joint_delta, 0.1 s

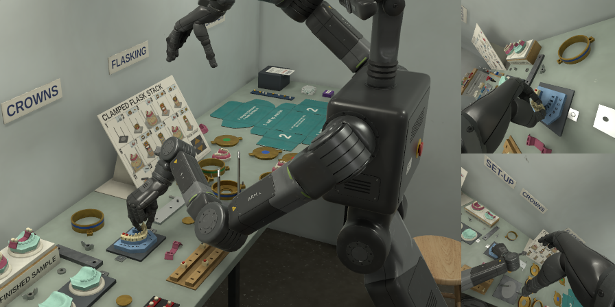R joints 128 4 -83 79 -91 98 -105, 431 73 510, 0 0 -100, 100 0 0, 96, tips 15 -12 123, 21 106 124, 4 106 125, -13 107 122, -28 104 102. L joints 46 9 -47 76 -1 -107 82, 548 153 57, -6 6 -100, -62 -78 -1, 3, tips 16 -33 124, 16 -58 125, 6 -45 63, -10 -42 56, -22 -42 51. Torso joints 383. Base. Camera -288 1313 944, 40 -81 -43, -90 -44 0

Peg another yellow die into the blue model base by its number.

L494501499499497508504497t501490497i501510497m500501501r500500500l501500500 B500500500
